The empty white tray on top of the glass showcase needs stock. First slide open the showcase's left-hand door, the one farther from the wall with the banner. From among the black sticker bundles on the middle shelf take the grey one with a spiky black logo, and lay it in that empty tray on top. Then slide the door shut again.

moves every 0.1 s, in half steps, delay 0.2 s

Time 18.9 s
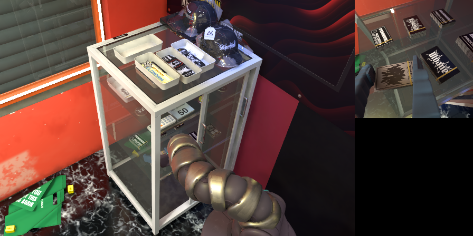C545 R497847543475561576593492536098e513747458

R511474480498498500500
R508486489498498500500
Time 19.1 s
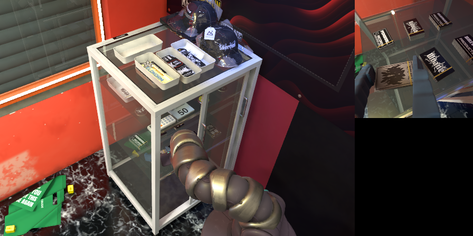C545 R499842541476560576593492536098e516739459

hold
hold
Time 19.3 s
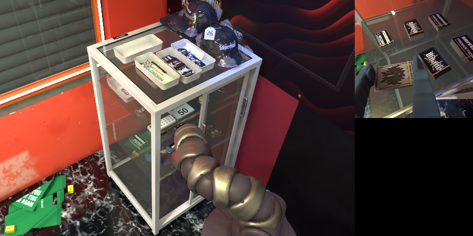C545 R500841539475561575593492537098e519737460

R500498500
R503496495500498500500
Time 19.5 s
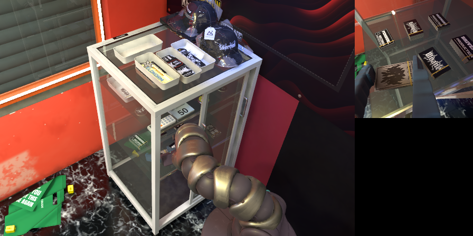C545 R500841539475561575593492537098e519737460

R517488481500494502500e540486510
R531476466502488502500e581474523
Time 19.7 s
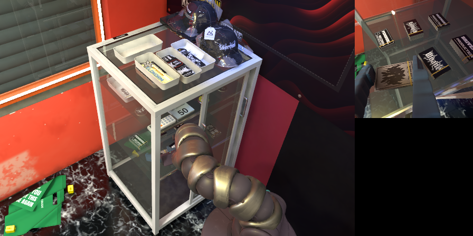C545 R500841539475561575593492537098e519737460

R547466454503482504500e626468524
R555462442503478506500e663472516
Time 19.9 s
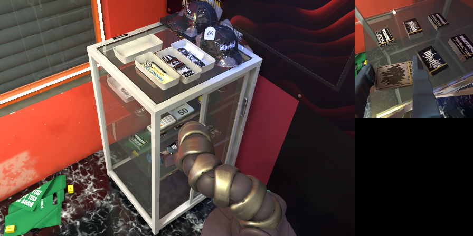C545 R502840537473561575592492539098e522736460

R553462443503476506500e672480512
R547462452503478506500e659488508
